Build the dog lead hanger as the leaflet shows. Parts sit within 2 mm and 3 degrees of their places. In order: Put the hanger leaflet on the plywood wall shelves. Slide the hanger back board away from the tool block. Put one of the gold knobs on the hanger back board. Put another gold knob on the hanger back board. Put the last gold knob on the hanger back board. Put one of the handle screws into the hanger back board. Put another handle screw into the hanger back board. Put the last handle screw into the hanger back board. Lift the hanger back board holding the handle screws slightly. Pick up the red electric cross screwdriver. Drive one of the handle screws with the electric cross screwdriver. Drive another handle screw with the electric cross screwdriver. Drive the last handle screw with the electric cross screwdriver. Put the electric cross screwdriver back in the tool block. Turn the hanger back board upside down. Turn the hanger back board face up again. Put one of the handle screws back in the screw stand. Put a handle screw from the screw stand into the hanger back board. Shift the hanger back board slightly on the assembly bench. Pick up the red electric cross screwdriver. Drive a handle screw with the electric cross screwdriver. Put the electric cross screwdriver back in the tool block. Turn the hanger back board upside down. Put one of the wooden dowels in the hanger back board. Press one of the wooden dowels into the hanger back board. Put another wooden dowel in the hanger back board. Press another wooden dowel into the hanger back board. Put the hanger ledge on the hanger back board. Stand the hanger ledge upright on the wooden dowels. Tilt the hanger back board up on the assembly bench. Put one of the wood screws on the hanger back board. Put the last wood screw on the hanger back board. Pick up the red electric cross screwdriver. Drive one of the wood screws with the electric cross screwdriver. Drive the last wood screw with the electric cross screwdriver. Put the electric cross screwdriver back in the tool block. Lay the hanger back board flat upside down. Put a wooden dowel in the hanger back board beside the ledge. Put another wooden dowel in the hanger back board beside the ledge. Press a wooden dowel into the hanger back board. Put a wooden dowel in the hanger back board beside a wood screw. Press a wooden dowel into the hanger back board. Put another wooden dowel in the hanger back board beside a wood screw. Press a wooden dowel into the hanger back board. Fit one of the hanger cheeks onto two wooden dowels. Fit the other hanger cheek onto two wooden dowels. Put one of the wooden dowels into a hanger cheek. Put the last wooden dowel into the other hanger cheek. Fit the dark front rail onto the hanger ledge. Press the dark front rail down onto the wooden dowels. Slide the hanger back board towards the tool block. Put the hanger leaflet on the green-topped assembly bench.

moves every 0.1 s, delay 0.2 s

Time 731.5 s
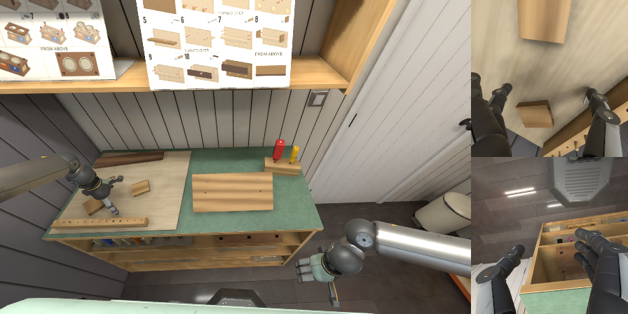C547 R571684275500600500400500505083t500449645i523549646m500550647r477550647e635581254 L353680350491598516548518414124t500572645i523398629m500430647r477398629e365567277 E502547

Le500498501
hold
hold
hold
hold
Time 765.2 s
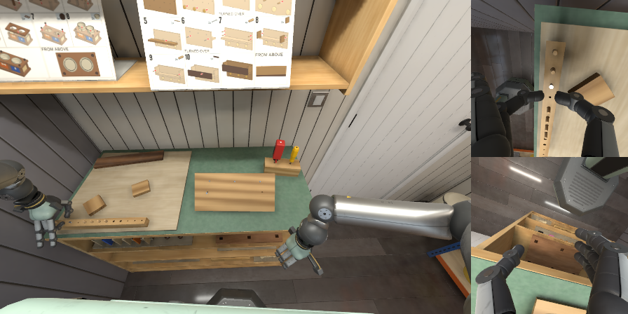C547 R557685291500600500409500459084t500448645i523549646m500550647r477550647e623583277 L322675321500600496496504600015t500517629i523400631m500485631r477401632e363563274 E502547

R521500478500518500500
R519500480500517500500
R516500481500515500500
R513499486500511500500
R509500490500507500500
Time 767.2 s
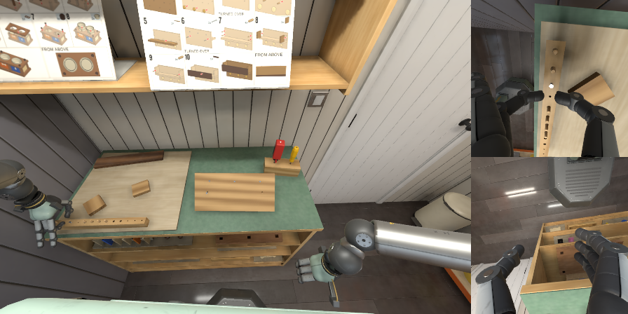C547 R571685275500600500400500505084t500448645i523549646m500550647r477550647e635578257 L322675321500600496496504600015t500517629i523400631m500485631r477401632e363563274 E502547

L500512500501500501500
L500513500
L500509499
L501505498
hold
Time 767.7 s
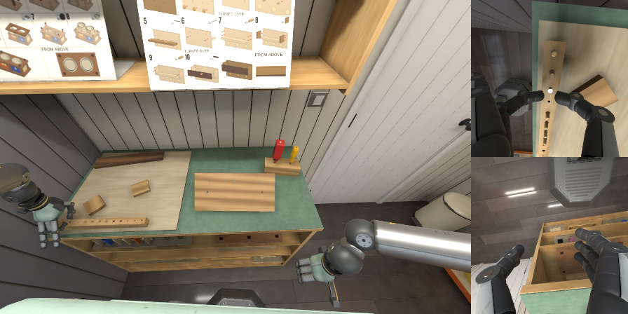C547 R571685275500600500400500505084t500448645i523549646m500550647r477550647e635578257 L321678322500600497496503600015t500517629i523400631m500485631r477401632e364566275 E502547

R501500499
hold
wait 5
Lt500496500i500498498m500504500r500497497
Lt500495500m500505500
Lt500495500m500505500
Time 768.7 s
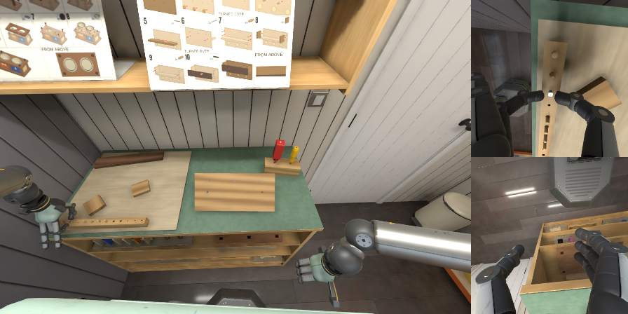C547 R571685275500600500400500505084t500448645i523549646m500550647r477550647e635578257 L321680321500600497496503600015t500517629i523400631m500485631r477401632e365567276 E502547

Lt500496500m500505500
Lt500496500m500505500
Lt500496500m500505500
Lt500500499m500501499
Lt500499498i500498499m500504497r500498498
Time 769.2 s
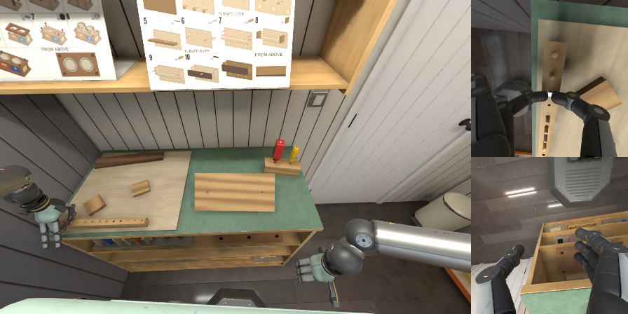C547 R571685275500600500400500505084t500448645i523549646m500550647r477550647e635578257 L321680321500600497496503600003t500511629i523400632m500491631r477401632e365567276 E502547

L501500499i500502502m500505496r500501501
Lt500497498i500505504m500506497r500504503
Li500506505m500505498r500504503
Lt500497499i500506504r500504503
Li500505503r500505504
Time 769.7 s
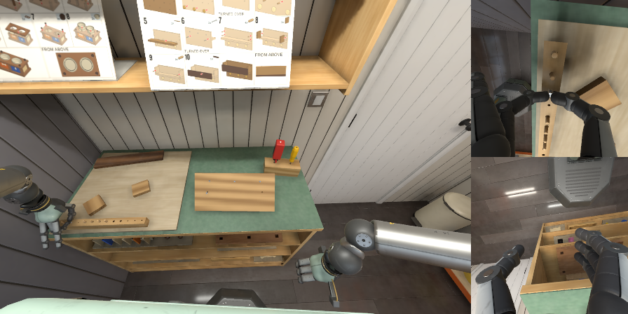C547 R571685275500600500400500505084t500448645i523549646m500550647r477550647e635578257 L321680321500600497496503600001t500511628i523401632m500492630r477403634e365567276 E502547

L501498499i500504502r500505504
L501496499i500506504m500505497r500503502
L501495499i500507504r500501500
L501496499
L501497499
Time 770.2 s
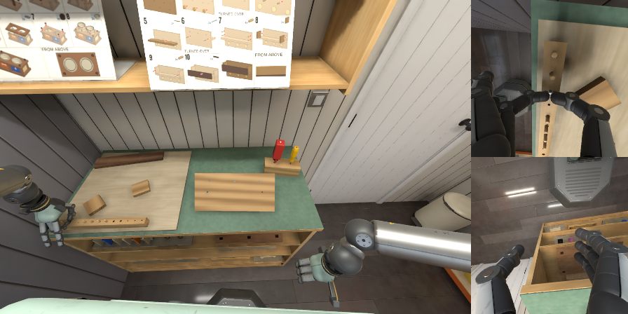C547 R571685275500600500400500505084t500448645i523549646m500550647r477550647e635578257 L321680321500600497496503600001t500511629i523410639m500493631r477410639e365566276 E502547

L501497499i500503502r500496497
hold
hold
hold
hold
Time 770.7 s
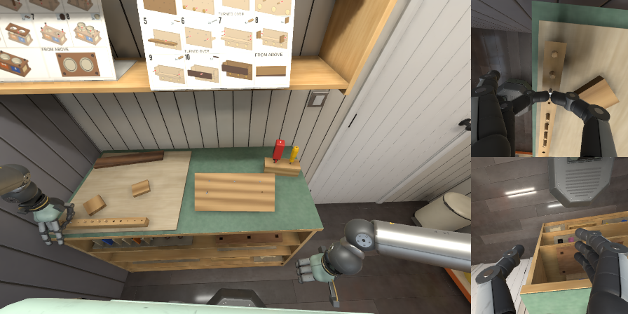C547 R571685275500600500400500505084t500448645i523549646m500550647r477550647e635578257 L321679321499600497496503600001t500511629i523417643m500493631r477414642e364566275 E502547

hold
hold
hold
hold
hold
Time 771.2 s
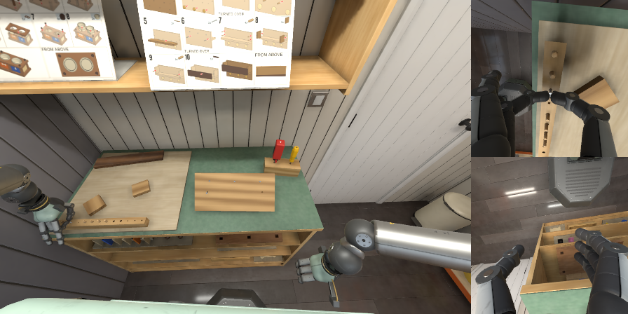C547 R571685275500600500400500505084t500448645i523549646m500550647r477550647e635578257 L321679321500600497496503600001t500511629i523418643m500493631r477414642e364566275 E502547

hold
hold
hold
hold
hold
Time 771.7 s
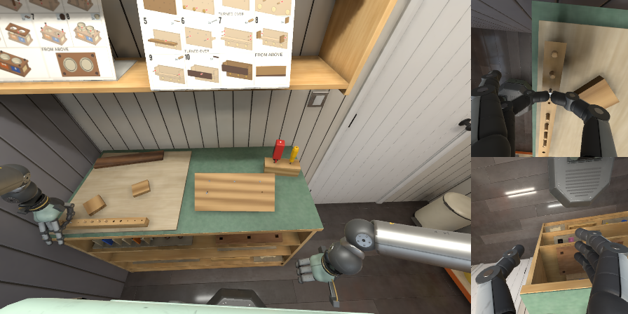C547 R571685275500600500400500505084t500448645i523549646m500550647r477550647e635578257 L321679321500600497496503600001t500511629i523418643m500493631r477414642e364566275 E502547

hold
hold
hold
hold
hold
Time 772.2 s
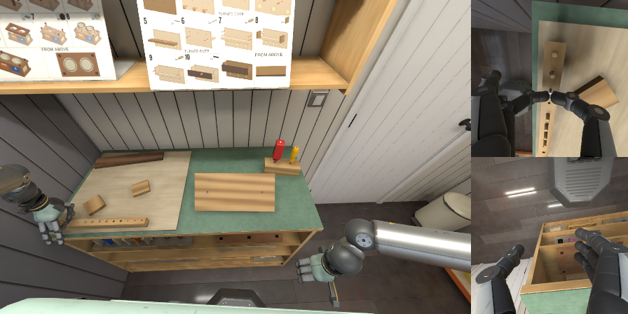C547 R571685275500600500400500505084t500448645i523549646m500550647r477550647e635578257 L321679321500600497496503600001t500511629i523418643m500493631r477414642e364566275 E502547

L501491499
L501484499
L501481498
L501482499
L501486500
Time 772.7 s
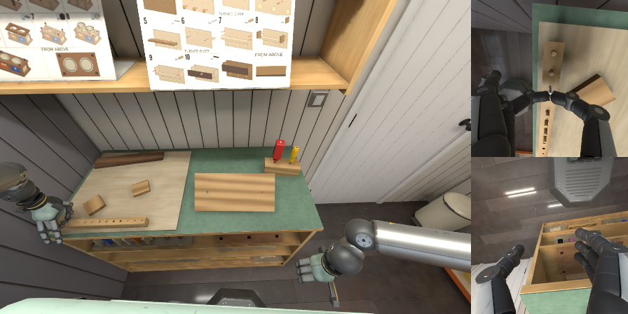C547 R571685275500600500400500505084t500448645i523549646m500550647r477550647e635578257 L321676321500600497496503600001t500511629i523418643m500493631r477414642e363564274 E502547

L502490501
L503493506
L504493511
L506492516
L510491519
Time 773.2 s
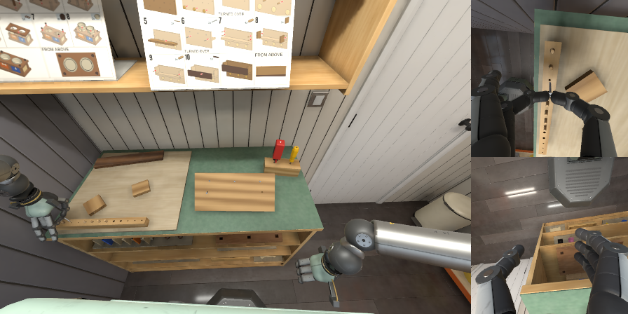C547 R571685275500600500400500505084t500448645i523549646m500550647r477550647e635578257 L321670322500600497496503600001t500511629i523418643m500493631r477414642e362560273 E502547

L520493516
L529495510
L535496504
L538498501
L539499500
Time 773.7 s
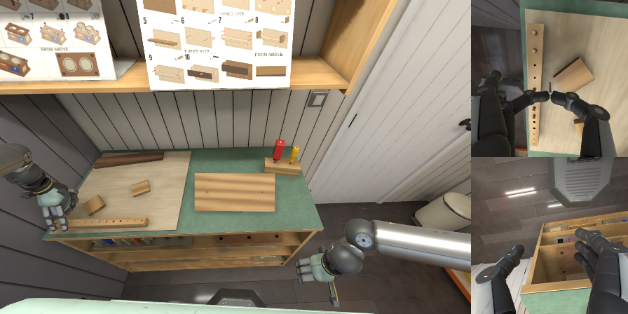C547 R571685275500600500400500505084t500448645i523549646m500550647r477550647e635578257 L330667331499600497496503600001t500511629i523418643m500493631r477414642e364559276 E502547

L540499501
L539499501
L539499500
L539499500
L539499499e501498505
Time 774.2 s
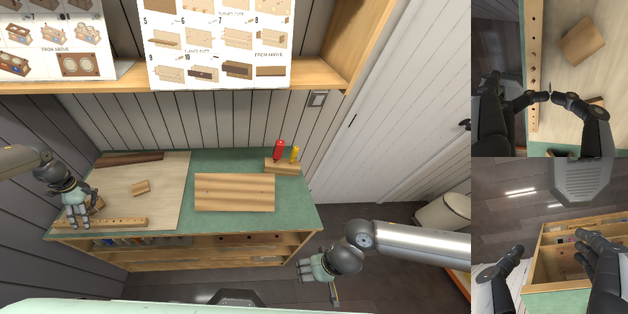C547 R571685275500600500400500505084t500448645i523549646m500550647r477550647e635578257 L350667332499600497496503600001t500511629i523418643m500493631r477414642e361557272 E502547

L537499498e502497506
L534500496
L529501492
L521503488
L517503485
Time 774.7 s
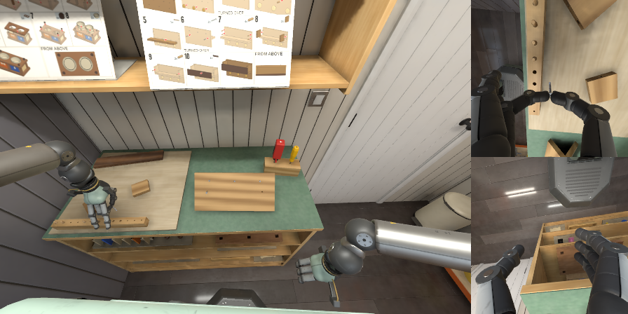C547 R571684275500600500400500505084t500448645i523549646m500550647r477550647e635578257 L369666332499600497496503600001t500511629i523418643m500493631r477414642e361555272 E502547

L515503484
L513502485
L511502487
L506501492
hold
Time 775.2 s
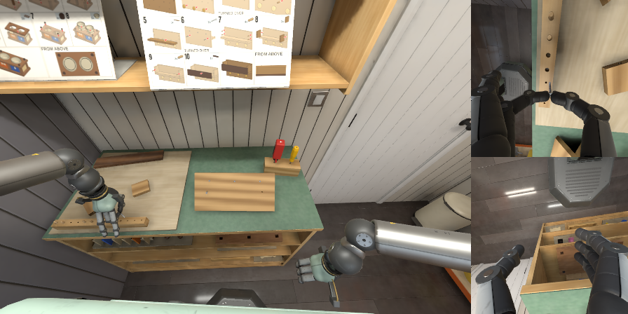C547 R571684275500600500400500505084t500448645i523549646m500550647r477550647e635578257 L379668326500600497496503600001t500511629i523418643m500493631r477414642e360556269 E502547

hold
hold
L501499499
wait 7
L500503500
L500506501
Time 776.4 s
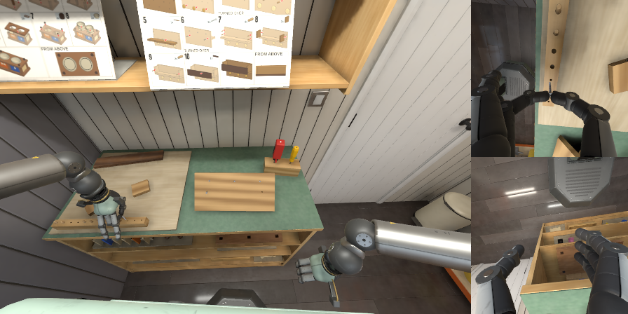C547 R571685275500600500400500505084t500448645i523549646m500550647r477550647e635578257 L381669323500600497496503600001t500511629i523418643m500493631r477414642e360556268 E502547

hold
hold
hold
hold
hold
hold
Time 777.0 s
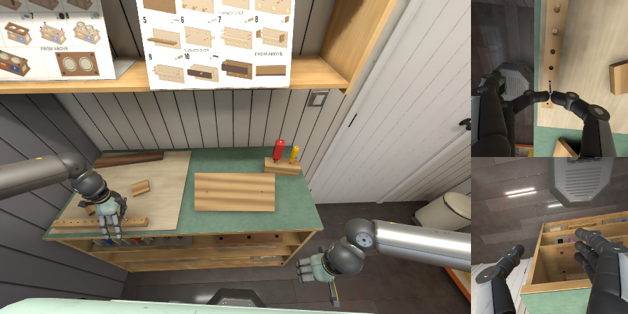C547 R571685275500600500400500505084t500448645i523549646m500550647r477550647e635578257 L381671324500600497496503600001t500511629i523418643m500493631r477414642e360557269 E502547

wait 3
L501500499
L501502499
L501502499
L501502499
hold
L500501499
L500502499
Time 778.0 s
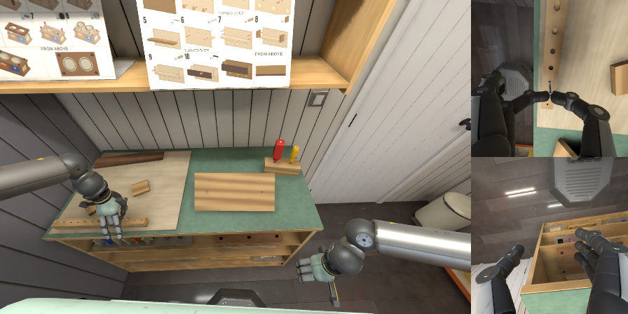C547 R571685275500600500400500505084t500448645i523549646m500550647r477550647e635578257 L381672324500600497496503600001t500511629i523418643m500493631r477414642e360557269 E502547

L501502499
L501502498
L500503498
L500503498
L500502498
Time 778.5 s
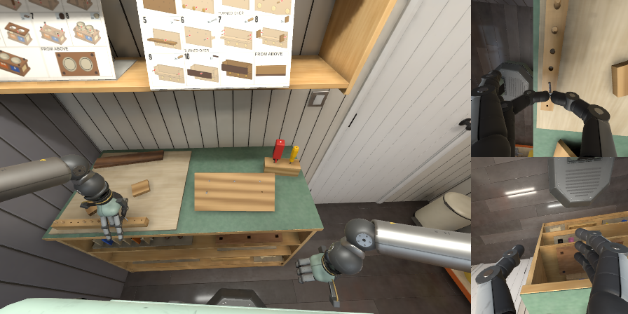C547 R571685275500600500400500505084t500448645i523549646m500550647r477550647e635578257 L381673324500600497496503600001t500511629i523418643m500493631r477414642e360558270 E502547

L500502498
L500502498
hold
hold
hold
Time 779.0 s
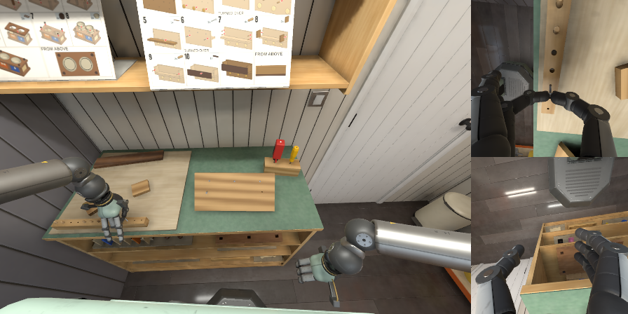C547 R571685275500600500400500505084t500448645i523549646m500550647r477550647e635578257 L381675323500600497496503600001t500511629i523418643m500493631r477414642e361559270 E502547

hold
hold
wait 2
Lt500499499m500503498r500497498
Lt500501500m500501500r500499500
Lm500499500
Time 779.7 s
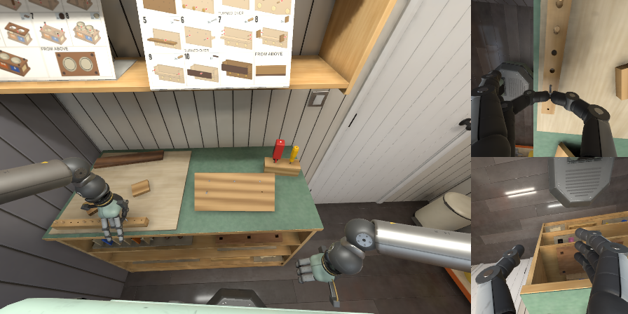C547 R571685275500600500400500505084t500448645i523549646m500550647r477550647e635578257 L381675323500600497496503600001t500511629i523418643m500493631r477414642e361559270 E502547

Lt500501500
Lt500501500m500498500
Lt500504500i500492495m500495500r500493495
Lt500506500i500487492m500493500r500490493
Lt500505500i500487491r500490493
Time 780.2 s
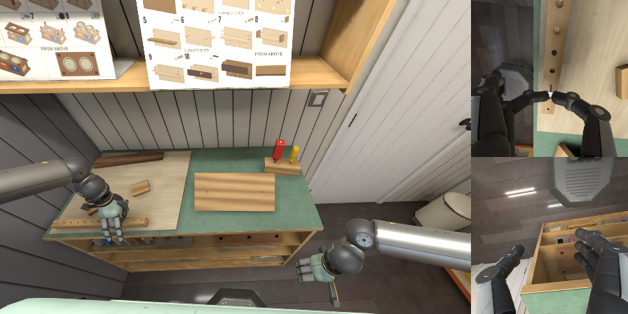C547 R571685275500600500400500505084t500448645i523549646m500550647r477550647e635578257 L381675323500600497496503600003t500512629i523418643m500491631r477413641e361559270 E502547

Lt500503500i500488491m500496500r500491493
Li500491493r500494495
Lr500495496
Li500497497r500496496
Li500499499
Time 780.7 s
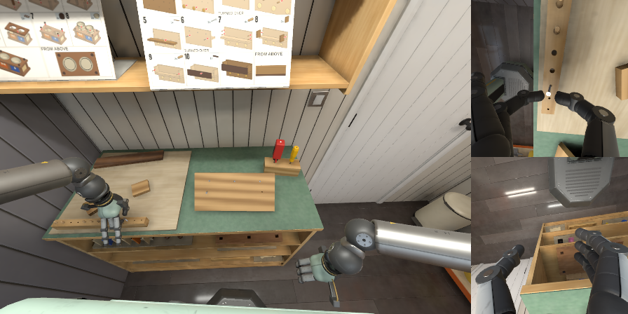C547 R571685275500600500400500505084t500448645i523549646m500550647r477550647e635578257 L381675323500600497496503600015t500517629i523399631m500485631r477401632e361559270 E502547

Li500499499
Li500498498
Li500497497
L500502499
L500505499
L500507499i500496497
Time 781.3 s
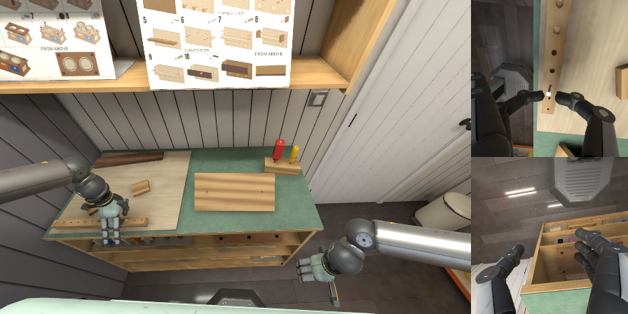C547 R571685275500600500400500505084t500448645i523549646m500550647r477550647e635578257 L381675323500600497496503600015t500518629i523400631m500485631r477398629e361559270 E502547

L501508499
L501506499500501500500i500498498
hold
hold
hold
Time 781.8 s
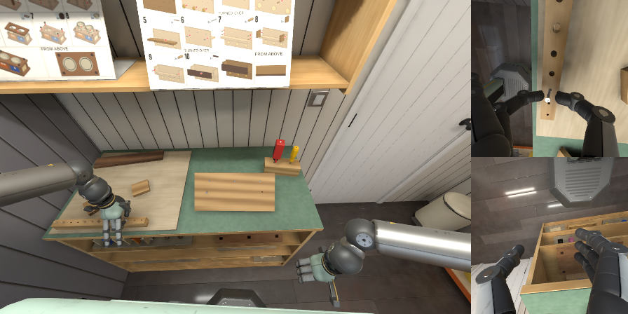C547 R571685275500600500400500505084t500448645i523549646m500550647r477550647e635578257 L381679323500600497496503600015t500518629i523397629m500485631r477398629e362560272 E502547

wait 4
Lt500496500m500504500
Lt500495500m500505500
Lt500495500m500505500
Lt500496500m500505500
Lt500496500m500505500
Lm500505500
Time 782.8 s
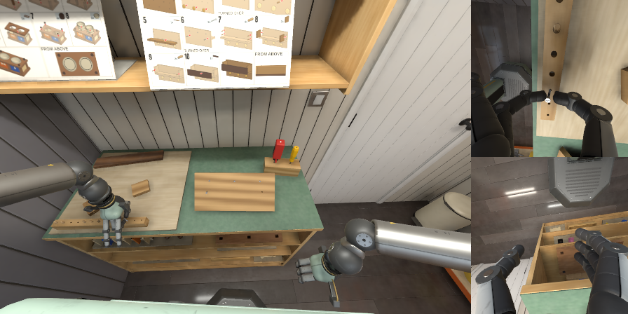C547 R571685275500600500400500505084t500448645i523549646m500550647r477550647e635578257 L381679323500600497496503600007t500514629i523397629m500489631r477398629e361560272 E502547

Lt500496500m500505500
Lt500500499i500501501m500502499r500500501
Lt500498497i500505504m500505496r500504503
Li500506505r500506505
Lt500496498i500506505m500506497r500508507
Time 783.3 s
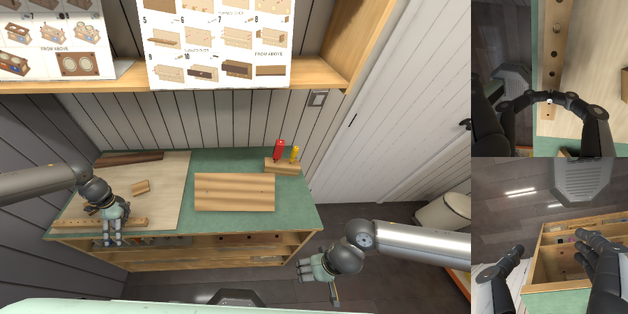C547 R571685275500600500400500505084t500448645i523549646m500550647r477550647e635578257 L381679323500600497496503600000t500511630i523397629m500493632r477397629e361560272 E502547

Li500506505m500505498r500505504
Li500506505
Lt500498499i500507505m500503498
Li500502502r500499499
L500498499i500499499r500498498
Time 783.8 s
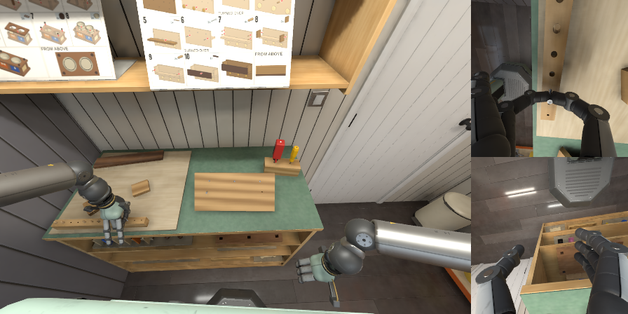C547 R571685275500600500400500505084t500448645i523549646m500550647r477550647e635578257 L381679323500600497496503600000t500510629i523406636m500494630r477407637e361560272 E502547

L500497499i500498498
L501496499r500501500
L501496499i500501500r500503502
L501496499
hold
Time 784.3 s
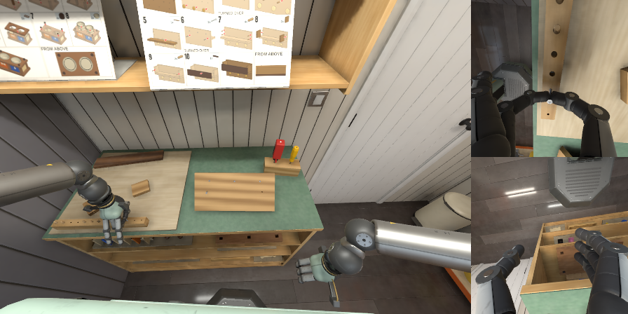C547 R571684275500600500400500505084t500448645i523549646m500550647r477550647e635578257 L381678323500600497496503600000t500510629i523408637m500493630r477406636e361560271 E502547

L500498499
hold
hold
L501499499
hold
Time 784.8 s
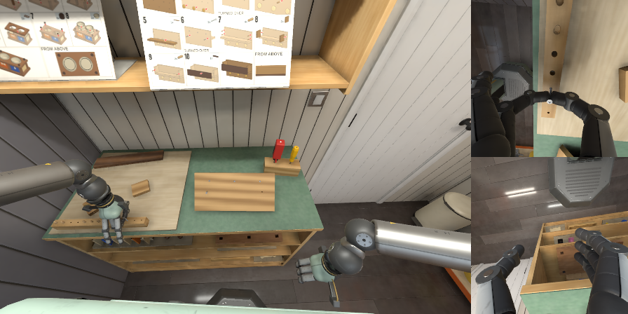C547 R571685275500600500400500505084t500448645i523549646m500550647r477550647e635578257 L381677323500600497496503600000t500510629i523409638m500493630r477409638e361559271 E502547

hold
hold
L501492499
L500486500
L500487502
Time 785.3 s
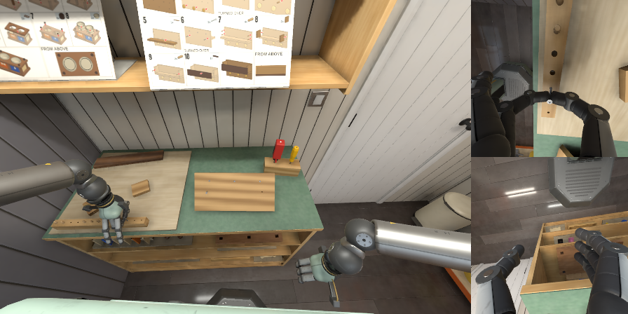C547 R571685275500600500400500505084t500448645i523549646m500550647r477550647e635578257 L381677323500600497496503600000t500510629i523409638m500493630r477409638e361559271 E502547

L500490505
L501489512
L504486519e507494515
L515486520502500500500
L526486519504500500500
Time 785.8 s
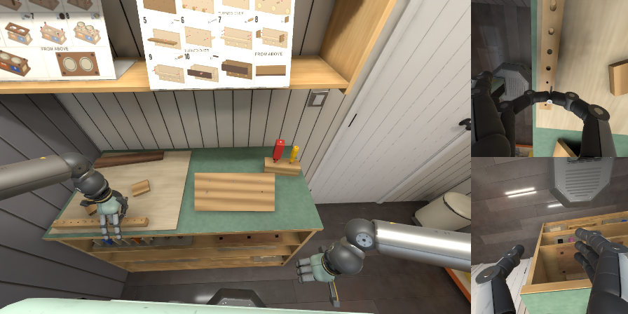C547 R571684275500600500400500505084t500448645i523549646m500550647r477550647e635578258 L381671326500600497496503600000t500510629i523409638m500493630r477409638e361558271 E502547

L536487517505500500500
L542486518506500500500
L545486517507500500500
L545486517507500500500e512496520
L546488515507500500500
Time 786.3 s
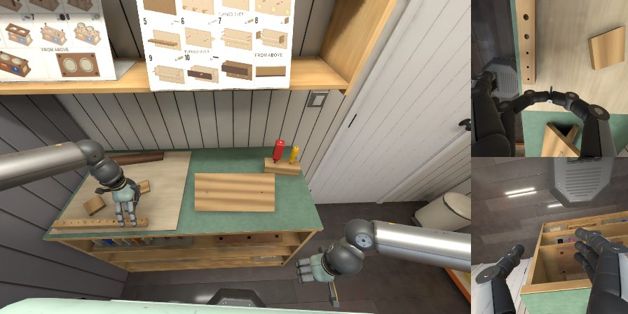C547 R571685275500600500400500505084t500448645i523549646m500550647r477550647e635578257 L396665337500600504496496600000t500510629i523409638m500493630r477409638e365557278 E502547

L547490513507501500500
L549493509507501500500
L549496505507500500500
L550499501508500500500
L550501498508500499500e522504523
